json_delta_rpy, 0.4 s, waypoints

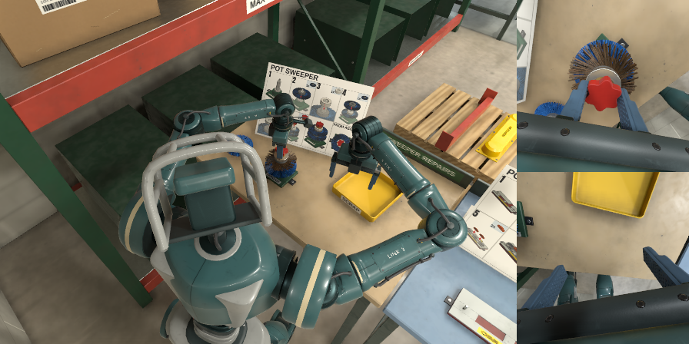R 449 -219 217, 0 0 -100, 0 -100 0, 110. L 545 45 139, 0 0 -100, -99 -17 0, 42. Base. Camera -258 -232 1064, 57 26 -78, 40 -92 -2

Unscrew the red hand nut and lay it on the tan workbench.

{"right": {"position": {"x": -0.2, "y": 0.3, "z": 0.3}, "rotation": {"roll": -0.1, "pitch": -0.3, "yaw": -0.1}}, "left": {"rotation": {"roll": 0.0, "pitch": 0.1, "yaw": 8.8}, "grip": 0.30}, "base": {"forward": -0.3, "left": 0.2, "turn_left": 0.0}}
